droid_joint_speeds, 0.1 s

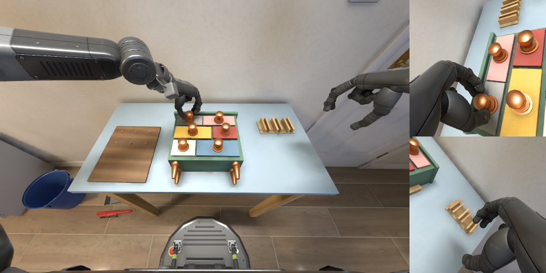R joints 147 88 -106 123 99 -82 19, 381 -345 229, 0 0 -100, 94 33 0, 55, tips 15 12 125, 24 81 125, 6 82 125, -10 40 66, -22 39 59. L joints 129 36 -118 108 100 -40 19, 487 54 136, -1 1 -100, -63 78 1, 30, tips 15 -25 125, 24 -69 125, 6 -69 125, -10 -41 64, -22 -39 58. Torso joints 211. Base. Head 0 46. Camera 133 -1 468, 60 0 -80, 0 -100 0

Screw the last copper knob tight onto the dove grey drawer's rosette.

[-0.01, 0.00, -0.01, 0.00, -0.01, 0.01, 0.00, 0.43, 0.000, 0.000, 0.000, 0.000, 0.000, 0.000, 0.000, 0.000, 0.000, 0.000, 0.000, 0.000, 0.000, 0.000, 0.000, 0.04, -0.20, 0.09, 0.25, -1.05, -0.67, 2.24, 0.68, 0.000, 0.000, 0.000, 0.000, 0.000, 0.000, 0.000, 0.000, 0.000, 0.000, 0.000, 0.000, 0.000, 0.000, 0.000, 0.004, 0.000, 0.000, 0.00, 0.00, 0.00]
